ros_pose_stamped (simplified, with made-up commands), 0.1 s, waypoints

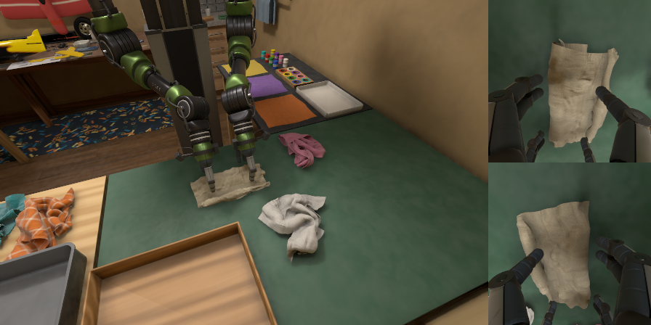R 467 -34 46, 0 0 -100, -100 1 0, 80, tips 0 -49 146, 12 47 147, -12 48 147. L 469 99 47, 0 0 -100, 100 1 0, 80, tips 0 49 146, 12 -48 147, -12 -48 147. Base. Camera 986 -65 600, -68 21 -70, 32 95 -4
right_pose: {position: {x: 0.4673, y: -0.0343, z: 0.0460}, orientation: {x: 0.704, y: -0.710, z: -0.001, w: 0.001}}
right_gripper: {position: 0.0796}
right_thumb: {thumb_x: 0.0000, thumb_y: -0.0492, thumb_z: 0.1457}
right_index: {index_x: 0.0115, index_y: 0.0474, index_z: 0.1467}
right_middle: {middle_x: -0.0115, middle_y: 0.0476, middle_z: 0.1466}
left_pose: {position: {x: 0.4691, y: 0.0992, z: 0.0469}, orientation: {x: -0.703, y: -0.712, z: 0.003, w: 0.000}}
left_gripper: {position: 0.0799}
left_thumb: {thumb_x: 0.0000, thumb_y: 0.0493, thumb_z: 0.1457}
left_index: {index_x: 0.0115, index_y: -0.0477, index_z: 0.1468}
left_middle: {middle_x: -0.0115, middle_y: -0.0477, middle_z: 0.1466}
base: {forward: 0.0000, left: 0.0000, turn_left: 0.000}

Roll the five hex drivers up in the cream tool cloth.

right_pose: {position: {x: 0.4674, y: -0.0342, z: 0.0370}, orientation: {x: 0.704, y: -0.710, z: 0.002, w: -0.002}}
right_gripper: {position: 0.0802}
right_thumb: {thumb_x: 0.0000, thumb_y: -0.0495, thumb_z: 0.1457}
right_index: {index_x: 0.0115, index_y: 0.0478, index_z: 0.1467}
right_middle: {middle_x: -0.0115, middle_y: 0.0480, middle_z: 0.1466}
left_pose: {position: {x: 0.4678, y: 0.0993, z: 0.0376}, orientation: {x: -0.703, y: -0.711, z: 0.002, w: 0.000}}
left_gripper: {position: 0.0805}
left_thumb: {thumb_x: 0.0000, thumb_y: 0.0495, thumb_z: 0.1457}
left_index: {index_x: 0.0115, index_y: -0.0481, index_z: 0.1468}
left_middle: {middle_x: -0.0115, middle_y: -0.0481, middle_z: 0.1466}
base: {forward: 0.0000, left: -0.0002, turn_left: 0.000}
